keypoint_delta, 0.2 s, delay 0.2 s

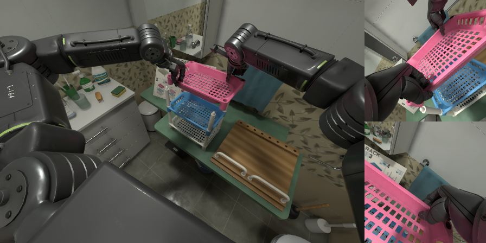R 196 329 489, -9 99 6, 62 1 79, 0, tips 12 31 104, 19 44 105, 5 42 105, -8 36 47, -18 35 43. L -16 330 461, 1 100 0, -62 1 -79, 3, tips 13 -28 104, 19 -41 104, 6 -47 105, -9 -36 47, -18 -35 43. Base. Head 28 52. Camera 708, 0 79 62, 100 0 0

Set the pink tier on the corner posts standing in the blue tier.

R473502512501500503501499503t502514495i499493497m499493496r500499501l500500500 L473502514502499503496499496t503487496i500502499m499510495r500500500l500500500 B500500500
